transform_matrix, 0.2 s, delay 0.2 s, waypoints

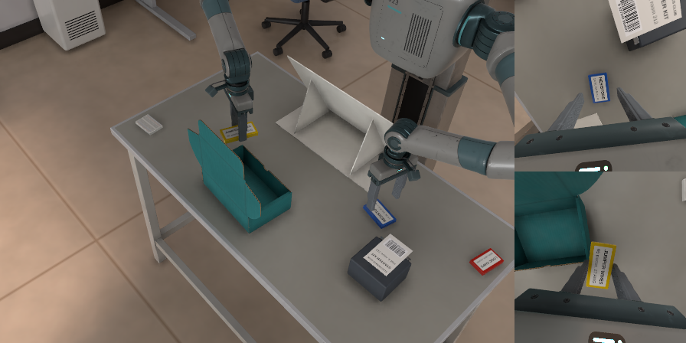R 568 -253 114, -1 0 -100, -41 -91 0, 54. L 444 219 77, 0 0 -100, 96 -28 0, 81. Base. Camera 1396 643 1285, -48 -47 -75, -71 71 1
right matrix: 0.914 -0.406 -0.007 0.568 -0.406 -0.914 0.002 -0.253 -0.007 0.001 -1.000 0.114; gripper: 0.054
left matrix: 0.278 0.960 0.000 0.444 0.960 -0.278 -0.002 0.219 -0.002 0.000 -1.000 0.077; gripper: 0.081
base: 0.000 0.000 0.000

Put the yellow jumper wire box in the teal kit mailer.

right matrix: 0.983 -0.186 0.001 0.653 -0.186 -0.983 0.002 -0.182 0.001 -0.003 -1.000 0.114; gripper: 0.047
left matrix: 0.279 0.960 0.000 0.443 0.960 -0.279 -0.003 0.218 -0.003 0.001 -1.000 0.077
